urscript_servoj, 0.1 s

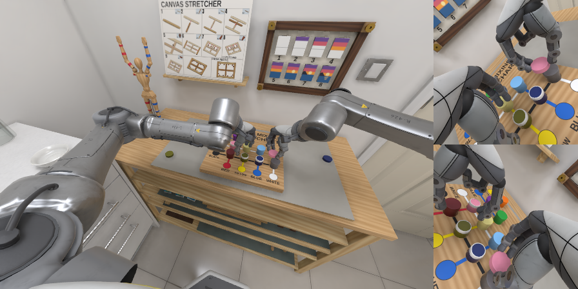R joints 75 54 -62 107 -115 65 -138, 604 -65 117, 1 1 -100, 87 49 2, 31, tips 14 24 134, 26 71 136, 6 70 136, -11 46 60. L joints 67 49 -65 129 45 -79 69, 587 53 116, 3 -1 -100, -91 42 -3, 55, tips 13 -15 134, 26 -86 135, 7 -87 136, -11 -43 71. Torso joints 624. Base. Camera 136 25 530, 71 22 -67, 30 -95 0
servoj([1.3012, 0.9351, -1.0864, 1.8591, -2.0057, 1.1392, -2.4039]) # right
rq_move(180) # right
set_thumb([0.014, 0.024, 0.134]) # right
set_index([0.026, 0.071, 0.136]) # right
set_middle([0.006, 0.070, 0.136]) # right
set_ring([-0.011, 0.046, 0.060]) # right
servoj([1.1665, 0.8624, -1.1395, 2.2571, 0.7861, -1.3782, 1.2024]) # left
rq_move(119) # left
set_thumb([0.013, -0.015, 0.134]) # left
set_index([0.026, -0.086, 0.135]) # left
set_middle([0.007, -0.087, 0.136]) # left
set_ring([-0.011, -0.043, 0.071]) # left
set_torso([0.624])
set_base([0.000, 0.000, 0.0000])

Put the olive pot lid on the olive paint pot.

servoj([1.3448, 0.8005, -1.1048, 1.7380, -2.0160, 1.1302, -2.4449]) # right
rq_move(216) # right
set_thumb([0.015, 0.037, 0.131]) # right
set_index([0.026, 0.066, 0.134]) # right
set_middle([0.006, 0.062, 0.133]) # right
servoj([1.1038, 1.0056, -1.1012, 2.3219, 0.8145, -1.3242, 1.1703]) # left
set_middle([0.006, -0.087, 0.136]) # left
set_base([0.000, 0.000, 0.0006])
